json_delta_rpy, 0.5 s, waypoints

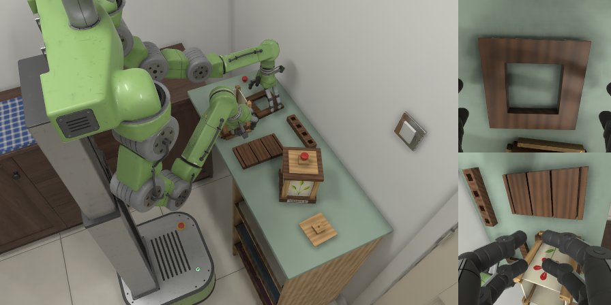R 443 14 180, 44 23 -87, -90 9 -43, 15, tips 18 -16 146, 18 16 146, -18 16 147, -18 -16 147. L 638 237 45, 0 0 -100, 15 -99 0, 126, tips 18 84 141, 18 -84 141, -18 -84 141, -18 84 141. Base. Camera 45 -779 1188, 23 56 -80, 92 -39 -1

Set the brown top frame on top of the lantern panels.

{"right": {"position": {"x": -0.1, "y": -0.3, "z": 0.1}, "thumb": {"thumb_x": 0.0, "thumb_y": 0.2, "thumb_z": 0.0}, "index": {"index_x": 0.0, "index_y": 0.1, "index_z": 0.0}, "middle": {"middle_x": 0.0, "middle_y": 0.3, "middle_z": 0.1}, "ring": {"ring_x": 0.0, "ring_y": -0.4, "ring_z": 0.1}}, "left": {"position": {"x": -1.0, "y": 0.8, "z": -27.2}, "rotation": {"roll": 0.2, "pitch": -0.4, "yaw": 0.0}, "thumb": {"thumb_x": 0.0, "thumb_y": -0.1, "thumb_z": 0.0}, "index": {"index_x": 0.0, "index_y": -0.3, "index_z": -0.2}, "middle": {"middle_x": 0.0, "middle_y": -0.3, "middle_z": -0.2}, "ring": {"ring_x": 0.0, "ring_y": 0.3, "ring_z": -0.2}}, "base": {"forward": 0.1, "left": 0.1, "turn_left": 0.0}}
